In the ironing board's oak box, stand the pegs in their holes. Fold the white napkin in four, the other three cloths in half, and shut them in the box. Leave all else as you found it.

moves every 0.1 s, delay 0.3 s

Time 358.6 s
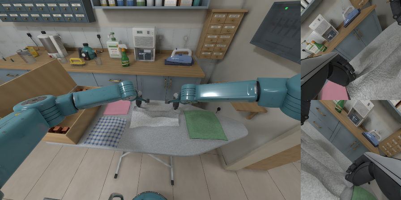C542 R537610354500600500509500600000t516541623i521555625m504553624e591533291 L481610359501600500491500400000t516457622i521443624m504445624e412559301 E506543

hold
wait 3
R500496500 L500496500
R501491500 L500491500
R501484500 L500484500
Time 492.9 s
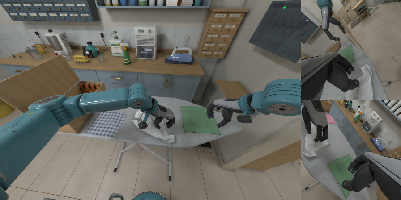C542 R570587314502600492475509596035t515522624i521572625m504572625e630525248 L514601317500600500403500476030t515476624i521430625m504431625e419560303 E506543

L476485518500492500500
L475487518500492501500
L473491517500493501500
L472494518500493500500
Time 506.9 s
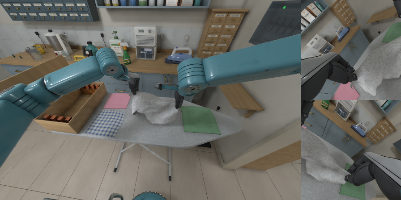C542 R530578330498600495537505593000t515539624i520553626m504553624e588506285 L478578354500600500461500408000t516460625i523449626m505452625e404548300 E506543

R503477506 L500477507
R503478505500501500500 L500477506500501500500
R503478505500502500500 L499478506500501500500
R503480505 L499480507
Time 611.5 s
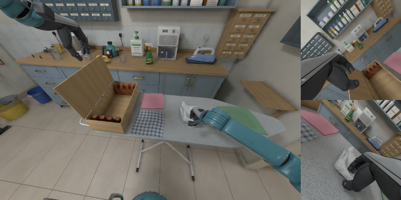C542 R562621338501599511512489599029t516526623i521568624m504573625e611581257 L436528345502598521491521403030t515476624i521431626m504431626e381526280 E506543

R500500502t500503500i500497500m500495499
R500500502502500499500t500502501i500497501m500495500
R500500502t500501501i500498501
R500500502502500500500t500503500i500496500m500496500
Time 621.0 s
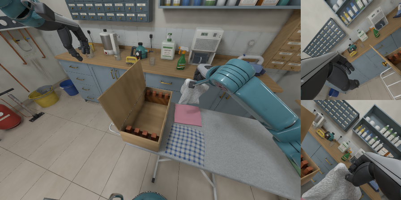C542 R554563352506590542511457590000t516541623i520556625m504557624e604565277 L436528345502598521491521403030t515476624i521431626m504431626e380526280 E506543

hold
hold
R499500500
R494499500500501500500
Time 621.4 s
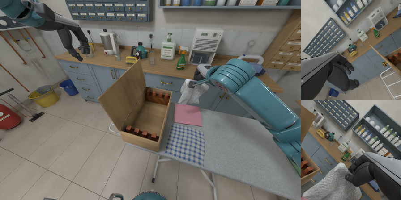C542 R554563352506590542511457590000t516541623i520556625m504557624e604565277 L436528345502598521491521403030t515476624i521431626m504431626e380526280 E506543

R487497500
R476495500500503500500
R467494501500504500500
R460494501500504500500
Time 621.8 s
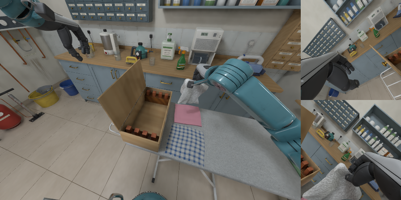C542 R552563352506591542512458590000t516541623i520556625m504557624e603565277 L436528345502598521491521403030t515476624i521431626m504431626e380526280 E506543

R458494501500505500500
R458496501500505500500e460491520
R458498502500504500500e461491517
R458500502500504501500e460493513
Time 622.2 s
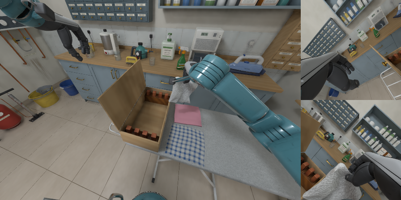C542 R536560352509591541518458589000t516541622i520556625m504557624e587564288 L436528345502598521491521403030t515476624i521431626m504431626e381526280 E506543

R459503502500504501500e460495510
R461508502500503500500e464497506
R465513502501503500500
R472521503501502500500
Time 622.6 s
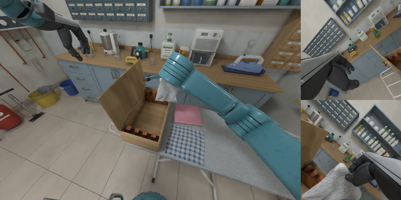C542 R518560353511591541524458588000t516541622i520556625m504557624e570561294 L436528345502598521491521403030t515476624i521431626m504431626e381526280 E506543

R479529504501501500500
R488533506
R495535509502500499500
R501533514504500499500
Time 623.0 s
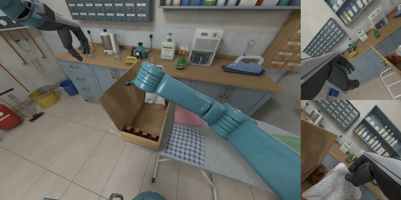C542 R506569354512590541526457586000t516541622i520556625m504557624e558563293 L436528345502598521491521403030t515476624i521431626m504431626e381526280 E506543

R504529518504500499500e504509496
R505521516503500499500
R504512511502500500500
R502506505
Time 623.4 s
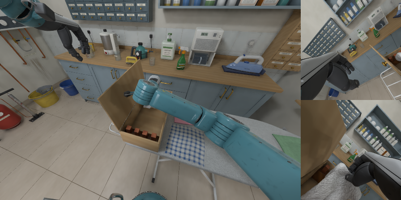C542 R505582360514588545526453584000t516541622i520556625m504557624e558569291 L436528345502598521491521403030t515476624i521431626m504431626e380526280 E506543

hold
hold
hold
hold
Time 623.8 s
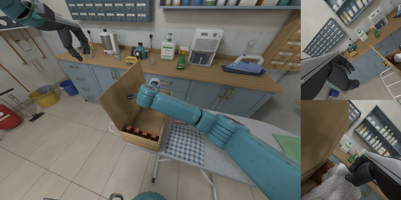C542 R506586363514588546526452584000t516541622i520556625m504557624e559570291 L436528345502598521491521403030t515476624i521431626m504431626e380526280 E506543

hold
hold
R499499500
hold
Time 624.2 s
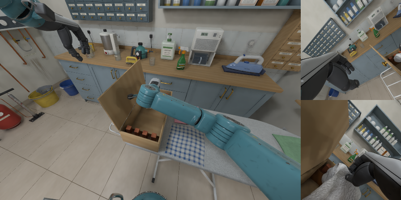C542 R506586363514588546526452584000t516541622i520556625m504557624e559570291 L436528345502598521491521403030t515476624i521431626m504431626e380526280 E506543

hold
hold
hold
hold
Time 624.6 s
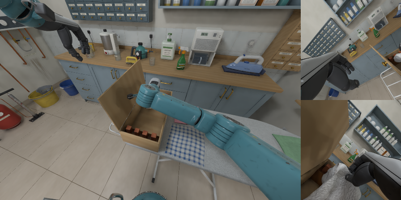C542 R506586363514588546526452584000t516541622i520556625m504557624e559570291 L436528345502598521491521403030t515476624i521431626m504431626e380526280 E506543

hold
hold
hold
hold
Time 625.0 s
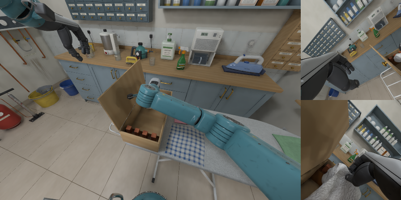C542 R506586363514588546526452584000t516541622i520556625m504557624e559570291 L436528345502598521491521403030t515476624i521431626m504431626e380526280 E506543

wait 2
R500502498501500499500
R499504496502500499500
R498507493503500499500
R497510490504500499500
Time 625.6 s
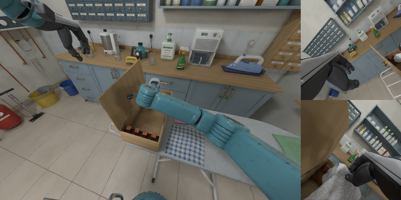C542 R506586363514588546526452584000t516541622i520556625m504557624e559570291 L436528345502598521491521403030t515476624i521431626m504431626e380526280 E506543

R497511488504500499500
R497511487504500499500
R497510487503500499500
R496510487502500499500
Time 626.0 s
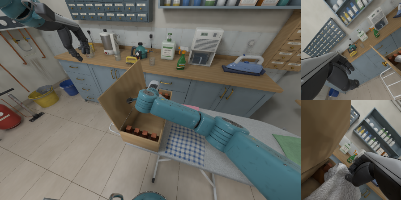C542 R505589360515585550525447581000t516541622i520556625m504557624e559573289 L436528345502598521491521403030t515476624i521431626m504431626e380526280 E506543

R496508487502500499500
R496507486e499504498
R495506485
R495504485
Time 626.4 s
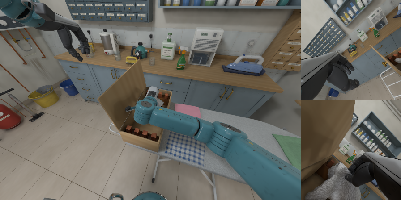C542 R503593354516583554524444579000t516542622i520556625m504557624e559577287 L436528345502598521491521403030t515476624i521431626m504431626e380526280 E506543

R495504484
R495504485499501500500
R495505485
R495505485498500500500
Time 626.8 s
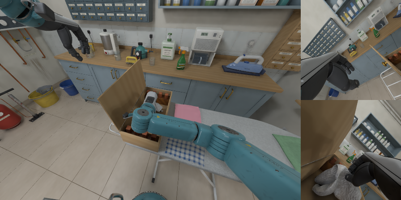C542 R502595348517582555524443578000t516542622i520556625m504557624e559579285 L436528345502598521491521403030t515476624i521431626m504431626e380526280 E506543

R496504485
R496504486499500501500
R497503490499500501500
R498502494
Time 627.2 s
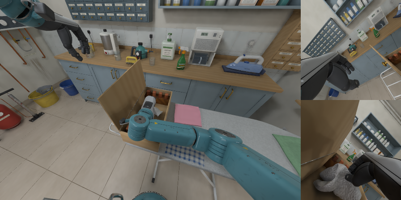C542 R500597341517583553525444579000t516542622i520556625m504557624e557581284 L436528345502598521491521403030t515476624i521431626m504431626e381526280 E506543

Re500498502
R499501499
R500500500
hold
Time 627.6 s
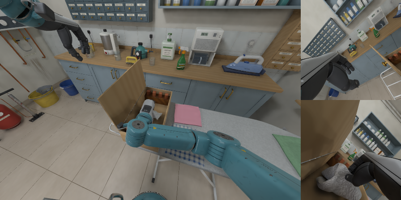C542 R499598338516584552525445580000t516541622i520556625m504557624e557582283 L436528345502598521491521403030t515476624i521431626m504431626e381526280 E506543

hold
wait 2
R499500498499500500500
R499500495498500500500
R497500491497500501500
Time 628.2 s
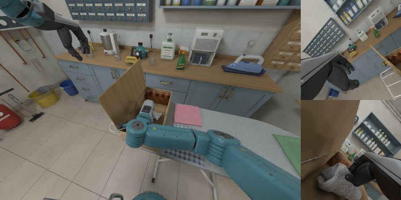C542 R498598337516584552525446580000t516541622i520556625m504557624e557582283 L436528345502598521491521403030t515476624i521431626m504431626e381526280 E506543

R496500487496500501500
R496500485495500502500e497498501
R495500485494500502500e496499500
R495500485493500502500e492511490
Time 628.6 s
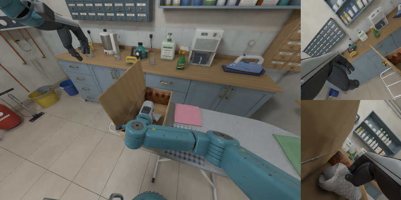C542 R497598334515586549526449582000t516541622i520556625m504557624e556583283 L436528345502598521491521403030t515476624i521431626m504431626e381526280 E506543

R495501485491500503500e487523479
R496502486490500503500e485525476
R497503488490500503500e484521478
R498506492490500503500e488514483
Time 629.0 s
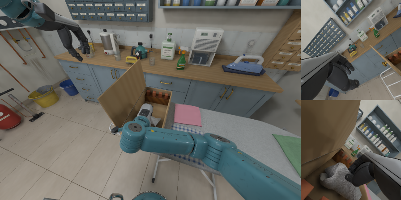C542 R495599327512591539527459587000t516541623i520556625m504557624e552587279 L436528345502598521491521403030t515476624i521431626m504431626e380526280 E506543

R498508496490500503500e492508490
R499510499490500503500e496502497
R500511501490500503500e501499501
R501512502491500503500e503497503
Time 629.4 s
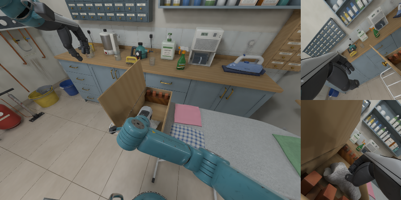C542 R494601323507597525529474592000t516541623i520556625m504557624e547593272 L436528345502598521491521403030t515476624i521431626m504431626e380526280 E506543

R501512503492500503500e504498504
R502513504494500502500e506497505
R502514506496500501500e509495507
R502515506498500501500e510494507
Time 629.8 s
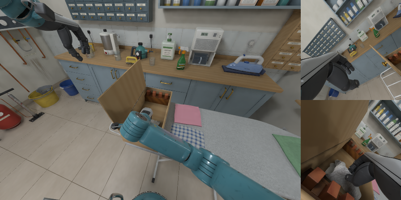C542 R494606323503599511529488595000t516541623i520556625m504557624e548593272 L436528345502598521491521403030t515476624i521431626m504431626e380526280 E506543

R502515506e511495507
R502515507e510494508
R502514508i500485494e509493508
R501510506e506494506
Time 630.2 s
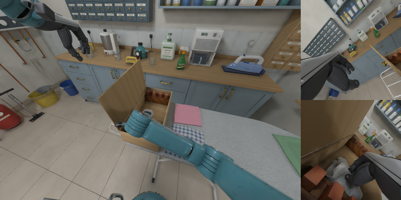C542 R495612325502600508530492595000t516541623i520556625m504557624e551591275 L436528345502598521491521403030t515476624i521431626m504431626e380526280 E506543

R501506503501500500500e504496504
R501503501m500493497e503498502
R501501501t501518492
hold
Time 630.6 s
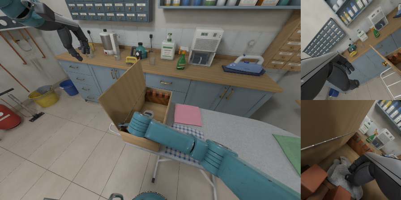C542 R495617327502600508529492595000t517541623i521556625m504557624e555588278 L436528345502598521491521403030t515476624i521431626m504431626e380526280 E506543

hold
R500495500501500499500
R500487501503500499500e501491508
R500476503506500498500e503483515
R501467504509500497500e503477519
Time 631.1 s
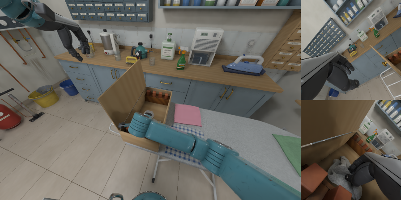C542 R496617328502600508530491595000t517541623i521556625m504556624e555588278 L436528345502598521491521403030t515476624i521431626m504431626e380526280 E506543

R502461507511500496500e502473519
R503459510512500496500e501475516
R504460512511500497500e501478513
R505461514511500497500e501479512
